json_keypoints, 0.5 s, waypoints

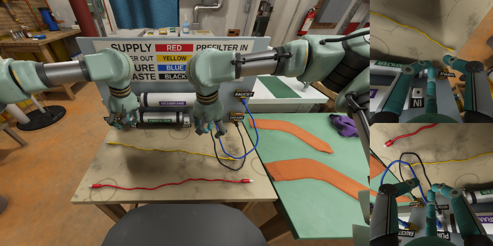R 473 -87 175, 17 -17 -97, 76 65 2, 19, tips 0 -36 147, 7 4 147, -7 4 147. L 530 224 164, 18 17 -97, -75 66 -2, 19, tips 0 36 147, 8 -4 147, -7 -4 147. Base. Head 0 41. Camera 110 1 527, 75 0 -66, 0 -100 0
{"right": {"points": [453.1, -67.0, 291.9, 458.3, -99.8, 174.9, 488.1, -74.1, 175.7], "thumb": [0.0, -35.9, 146.5], "index": [7.5, 4.4, 146.9], "middle": [-7.5, 3.9, 146.9]}, "left": {"points": [508.2, 203.7, 280.0, 514.9, 237.3, 163.4, 544.2, 211.7, 164.2], "thumb": [0.0, 35.5, 146.7], "index": [7.7, -3.6, 147.1], "middle": [-7.3, -4.1, 147.0]}, "base": [0.0, 0.0, 0.000], "head": [-0.001, 0.720]}

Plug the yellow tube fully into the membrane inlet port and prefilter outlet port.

{"right": {"points": [467.4, -1.2, 210.5, 457.0, -38.4, 95.2, 494.0, -26.1, 94.5], "thumb": [0.0, -36.3, 146.1], "index": [6.9, 4.3, 146.6], "middle": [-7.1, 3.5, 146.4]}, "left": {"points": [539.2, 302.2, 198.4, 531.4, 339.8, 83.1, 566.8, 325.4, 82.3], "thumb": [0.0, 35.0, 146.3], "index": [7.3, -3.6, 147.0], "middle": [-7.1, -4.2, 146.8]}, "base": [-0.1, 0.0, 0.000], "head": [0.000, 0.720]}
